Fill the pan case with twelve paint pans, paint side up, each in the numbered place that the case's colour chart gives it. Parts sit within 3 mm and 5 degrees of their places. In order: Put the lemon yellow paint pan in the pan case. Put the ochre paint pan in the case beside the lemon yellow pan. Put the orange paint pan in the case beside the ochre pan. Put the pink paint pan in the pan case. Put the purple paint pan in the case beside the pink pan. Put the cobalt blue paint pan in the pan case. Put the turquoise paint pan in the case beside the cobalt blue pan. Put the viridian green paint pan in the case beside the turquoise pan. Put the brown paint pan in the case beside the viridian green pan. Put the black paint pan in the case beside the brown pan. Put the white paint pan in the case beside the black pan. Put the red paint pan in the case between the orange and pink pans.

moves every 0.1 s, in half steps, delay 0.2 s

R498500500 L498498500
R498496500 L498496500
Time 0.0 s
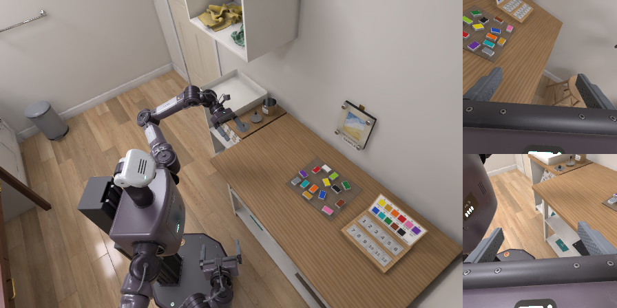C551 R463746339490541591599498512110e397732239 L479735459556548433443464426110e367732493

R498488498e502490500 L498488498e500490500
R498476498e500476500 L498476498e500478500
R496468500e500468500 L496466498e502468500
R496460500e502464500 L496458500e502462502
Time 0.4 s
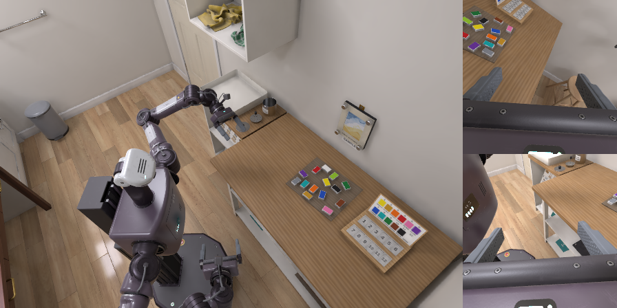C551 R463744339490541591599498512110e397729239 L479732459556548433443464426110e367730493

R498450500e504460500 L498450500e504456502
R498452498e504462500 L498452500e504458502
R498456498e502460500 L498458500e502460500
R498460500e502460500 L498460498e500460500
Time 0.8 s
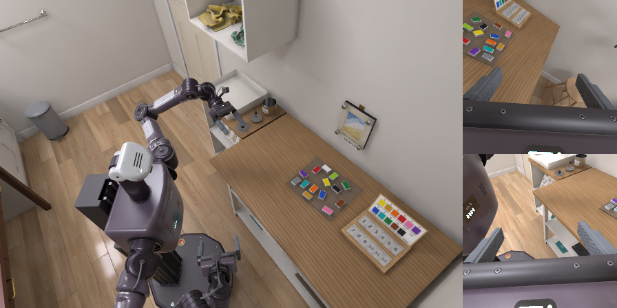C551 R463734339490541590599499512110e397721239 L478722459556548433443464426110e367721493

R498460500e502462500 L498458498e502460500
R498464500e502464500 L498464500e502464500
R498464498e502466500 L498462500e502464500
R496464500e502466500 L498464500e500464500
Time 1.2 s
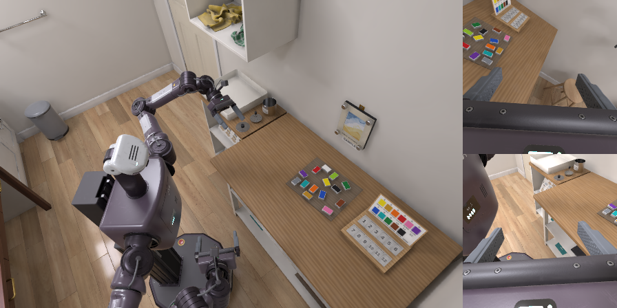C551 R463725339490541591599498512110e397713239 L479714459556548433443464426110e367713493

R496462500e502464500 L498462498e502462500
R498462500e502460500 L496462498e500462500
R498460498e502460500 L496460500e500460500
R498458498e500460500 L498458500e502458500
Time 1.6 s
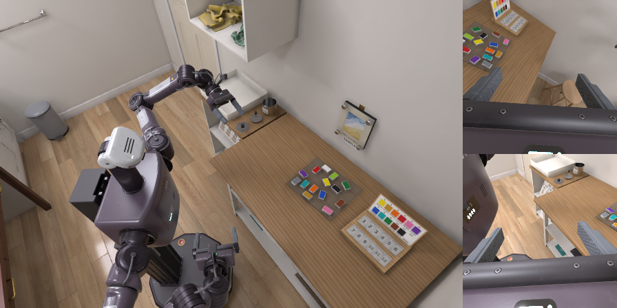C551 R463717339490541591599498512110e397704239 L479705459556548433443464426110e367704493

R498460500e502462500 L498460500e502462500
R496466500e502466500 L498464498e502466500
R496462500e502466500 L498462498e502464502
R498460498e502462500 L498458500e502460500
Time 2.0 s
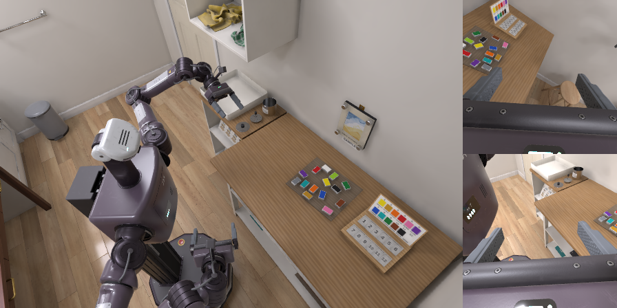C551 R463709339490541591599499512110e397696239 L479697459556548433443464426110e367696493

R498464498e502462500 L496462500e500462500
R498462498e502462500 L496462498e500462500
R496460500e502460500 L498460498e500460500
R496466500e500460500 L498466500e498460500
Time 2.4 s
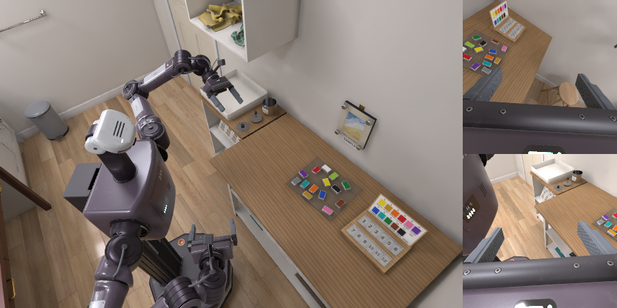C551 R463700339490541591599498512110e397688239 L478689459556548433443464426110e367688493

R498476500e500464500 L498476500e496466498
R498486500e502480500 L498486500e498482500
hold
hold
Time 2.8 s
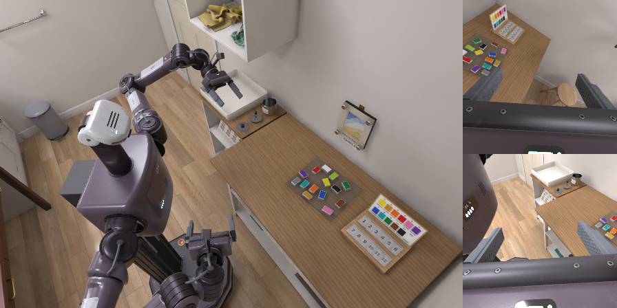C551 R463695339490541591599498512110e397680239 L479683459556548433443464426110e367681493

hold
hold
L496498498 B501500502
B502499508
B504499516
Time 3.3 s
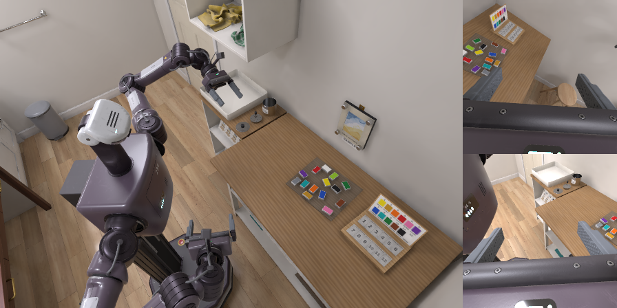C551 R463695339489541591599498512110e397680239 L478683459556548433443464426110e367681493

B507498525
B510497533
B512497542
B514497549
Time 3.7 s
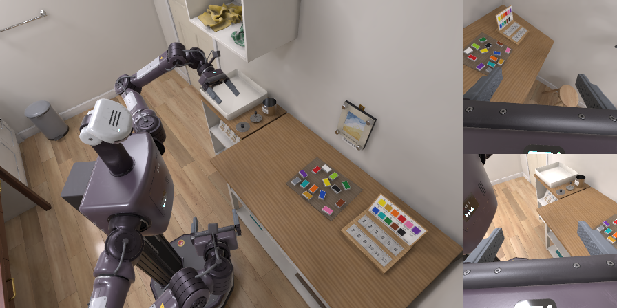C551 R467695344483541590598498519110e409680239 L475683465561548437448464422110e361681491

B516496555
B518496561
B520496567
B521495571
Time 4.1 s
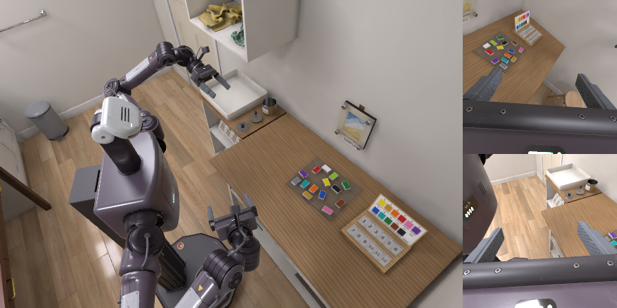C551 R478695357468541585594498535110e438680244 L465683477571548448462464415110e348681484

B521495575
B522495578
B523495580
B524495581
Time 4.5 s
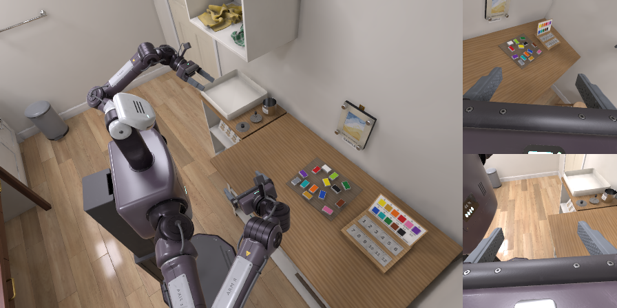C551 R488695377450541576583498556110e474680258 L448683491580548465482464408110e333681471

B524495582
B523495581
B523495579
B522495576
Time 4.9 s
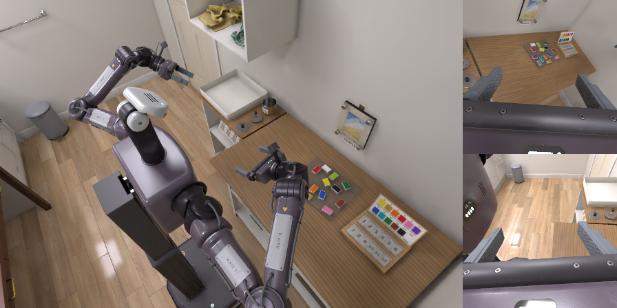C551 R494695401432541561567498575110e510680283 L427683502587548487506464407110e320681454

B521495573
B520496569
B518496563
B516496557
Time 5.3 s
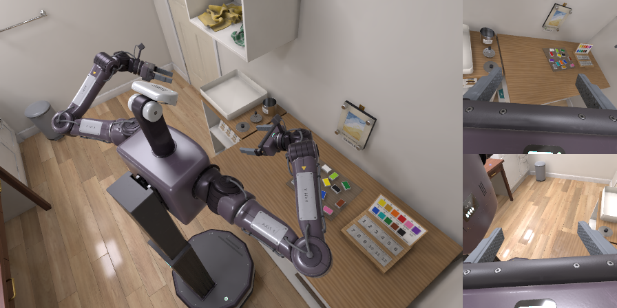C551 R493695423420541544548498588110e536680311 L405683506587548506526464410110e312681436

B515496551
B513497544
B510498536
B508498528
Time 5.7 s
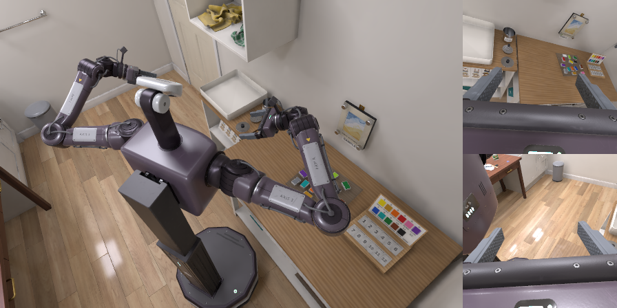C551 R490695439414541531534498594110e550680335 L390683507585548520540464416110e309681422

B506498520
B503499511
hold
hold
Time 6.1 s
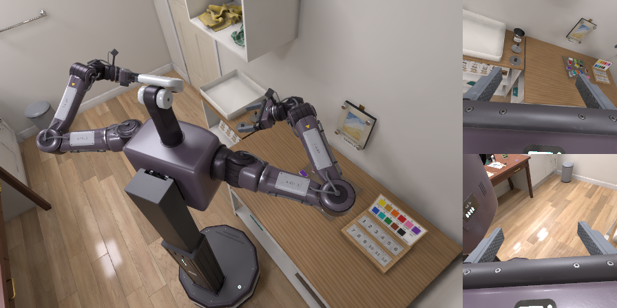C551 R488695445413541526527498596110e554680345 L384683506584548526546464419110e309681416

hold
R501500497
hold
hold
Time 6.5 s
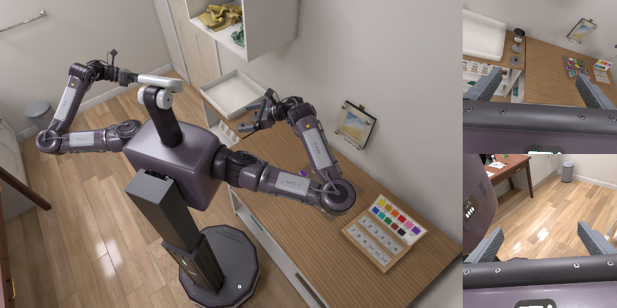C551 R488695445413541526528498596110e554680345 L384683506584548526546464419110e309681417

hold
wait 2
E487503
E460510
E427519
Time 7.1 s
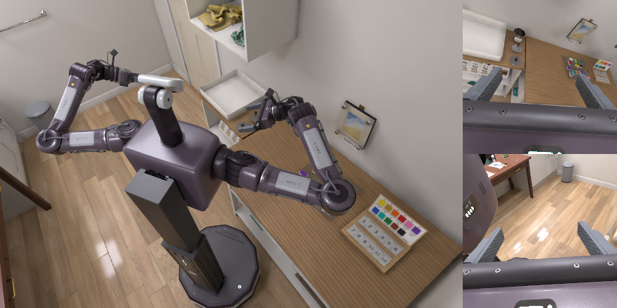C551 R488695445413541526528498596110e554680345 L384683506584548526546464419110e309681417

E396528
E377533
E373534
E386530
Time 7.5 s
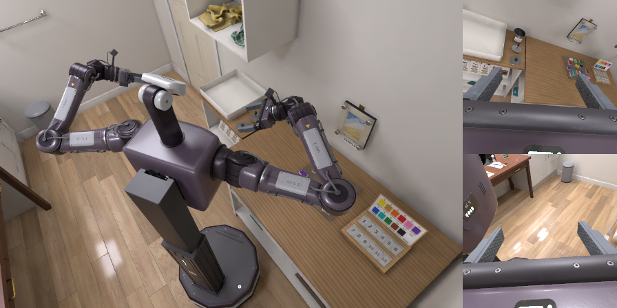C551 R488695445413541526528498596110e554680345 L384683506584548526546464419110e309681417

E413523
E448514
hold
hold
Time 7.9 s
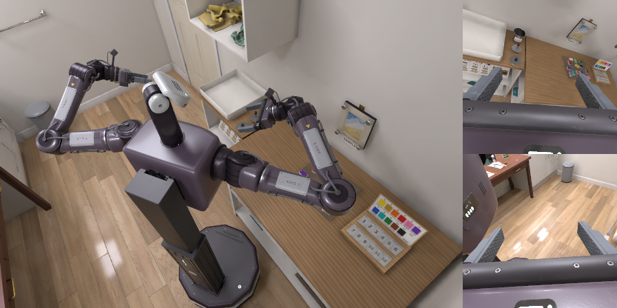C551 R488695445413541526528498596110e554680345 L384683506584548526546464419110e309681417

hold
hold
hold
hold
hold
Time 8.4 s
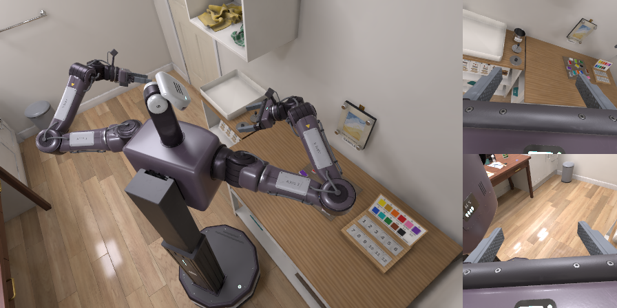C551 R488695445413541526528498596110e554680345 L384683506584548526546464419110e309681417

R500500500
R500500504502502501500
R502500511504502501500
R504500517504504501500
R508502524506506502500
R509502531508508501500
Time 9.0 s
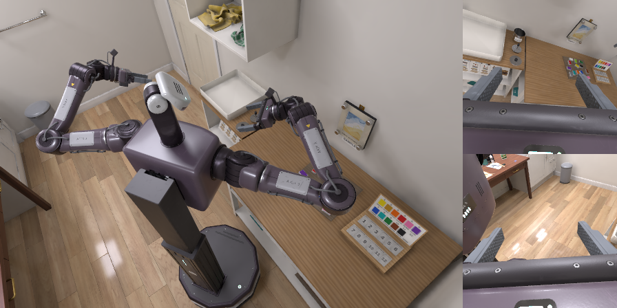C551 R488695447413540527529497596110e555681347 L384683506584548526546464419110e309681417

R509502538508510501500
R511504543509512504500
R515506551510512506500
R521508555510516506500e509522527
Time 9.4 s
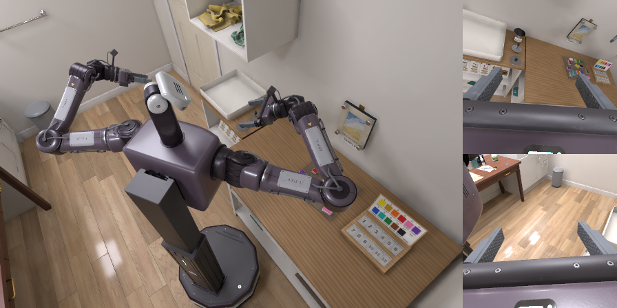C551 R490696455414537535535492593110e557684350 L384683506584548526546464419110e309681417

R526510561512520507500e510530525
R531512564512522507500e508536524
R539514565512526509500e505540521
R547520567510530508500e500546517
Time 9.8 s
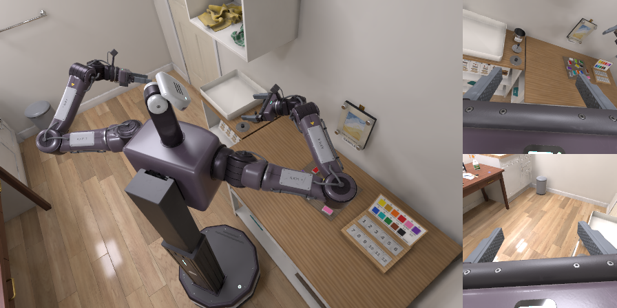C551 R495698468418529549547487587110e558690356 L384683506584548526546464419110e309681417

R556528567509532510500e497550514
R567534565507536509500e494552510
R580546559505540510500e489554502
R594558551501544509500e484558498
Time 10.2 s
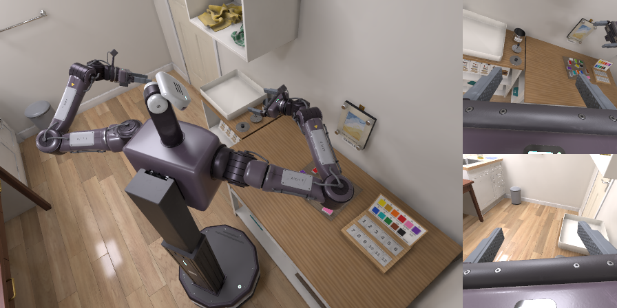C551 R507703484429520568566485574110e558700359 L384683506584548526546464419110e309681417

R604572541496548509500e479560494
R616586528495550509500e473560485
R626606512490554509500e467560479
R627618500482562512500e459566478
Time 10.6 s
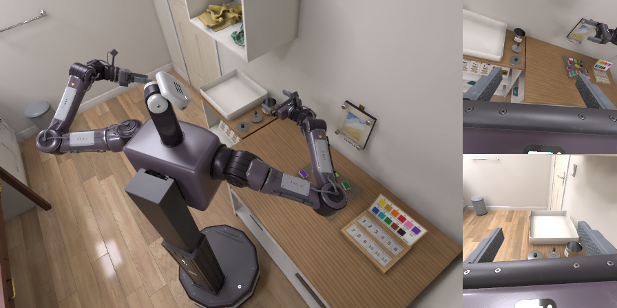C551 R528717495455517588588491547110e553713357 L384683506584548526546464419110e309681416

R616614494478568517500e454572486
R606602486480568518500e451572494
R597600471479568520500e450566496
R586604454477566521500e448560497
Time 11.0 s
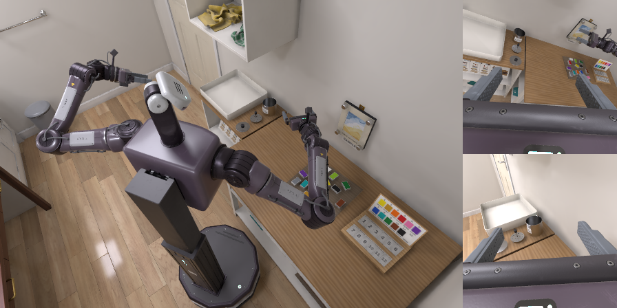C551 R555742495496526596600504502110e544728353 L384683506584548526546464419110e309681416

R574606436472564521500e446554496
R560608422472562523500e443548497
R545610410471558525500e443544497
R532604405470554523500e447538499
